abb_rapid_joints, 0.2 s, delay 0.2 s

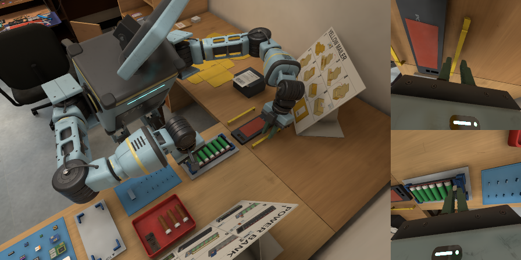R joints 125 22 -81 102 -80 88 -93, 464 -11 75, -6 20 -98, -11 -98 -19, 8. L joints 137 55 -103 91 -69 82 -61, 550 309 45, -3 -24 -97, 100 -9 -1, 22. Torso joints 324. Base. Camera 852 -282 802, -51 39 -77, 64 77 -4
T_ROB_R: MoveAbsJ [125.4,21.7,-81.3,101.6,-80.0,88.1,-93.4], vmax, fine, tool0;
T_ROB_R: g_MoveTo 7.9;
T_ROB_L: MoveAbsJ [136.7,55.2,-103.4,90.8,-69.4,81.9,-61.4], vmax, fine, tool0;
T_ROB_L: g_MoveTo 22.0;
Set_torso [324.2];
Set_base [0.0,0.0,0.0];

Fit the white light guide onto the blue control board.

T_ROB_R: MoveAbsJ [124.6,21.9,-81.5,101.7,-80.5,87.6,-94.4], vmax, fine, tool0;
T_ROB_R: g_MoveTo 5.4;
T_ROB_L: MoveAbsJ [136.1,55.2,-103.4,91.0,-69.8,81.2,-61.3], vmax, fine, tool0;
